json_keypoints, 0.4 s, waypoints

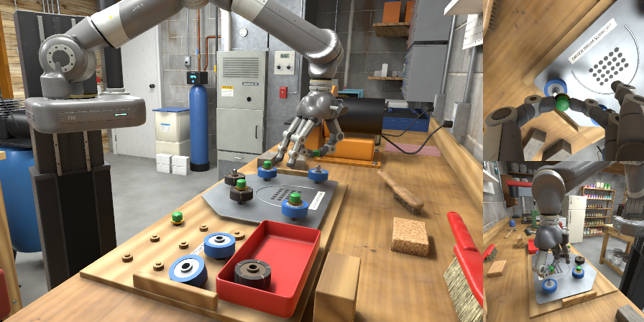R 513 506 1010, -1 -1 -100, -26 -97 1, 19, tips 0 -24 159, 30 95 176, 0 18 160, -30 95 176. Camera 1115 -222 1234, -76 59 -26, 61 79 1
{"arm": {"points": [514.1, 507.7, 1129.6, 518.4, 525.5, 1009.4, 508.1, 487.5, 1009.9], "thumb": [0.0, -24.3, 158.6], "index": [30.3, 94.9, 176.2], "middle": [0.0, 18.4, 160.5], "ring": [-30.3, 95.2, 176.3]}}

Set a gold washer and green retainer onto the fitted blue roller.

{"arm": {"points": [513.1, 523.3, 1115.9, 516.3, 534.9, 995.9, 510.1, 511.2, 995.9], "thumb": [0.0, -13.5, 153.1], "index": [30.3, 94.9, 176.6], "middle": [0.0, 1.5, 151.3], "ring": [-30.3, 94.8, 176.5]}}
